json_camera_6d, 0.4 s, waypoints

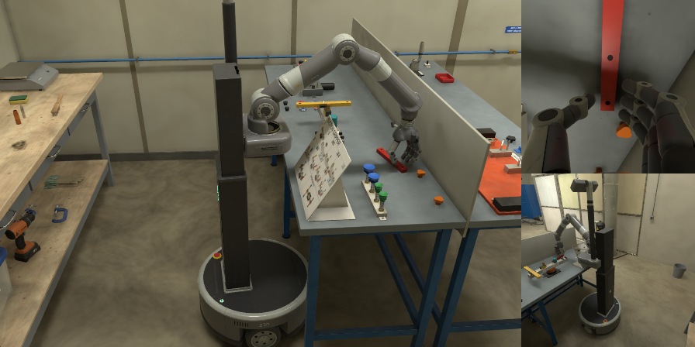R 646 -66 2092, 1 86 52, 95 -18 27, 43, tips 0 -35 176, 30 32 178, 0 32 178, -30 32 178. Base. Camera 1078, -1 -86 -51
{"arm": {"position": [0.646, -0.066, 2.092], "rotation": [-0.321, -0.485, 0.813, 0.947, -0.177, 0.268], "gripper": 0.043, "thumb": [0.000, -0.035, 0.176], "index": [0.030, 0.032, 0.178], "middle": [0.000, 0.032, 0.178], "ring": [-0.030, 0.032, 0.178]}, "base": [0.000, 0.000, 0.000]}

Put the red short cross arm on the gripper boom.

{"arm": {"position": [0.647, -0.042, 2.106], "rotation": [-0.325, -0.484, 0.812, 0.946, -0.178, 0.272], "gripper": 0.021, "thumb": [0.000, -0.023, 0.176], "index": [0.030, 0.020, 0.178], "middle": [0.000, 0.021, 0.178], "ring": [-0.030, 0.020, 0.178]}, "base": [0.000, 0.000, 0.000]}
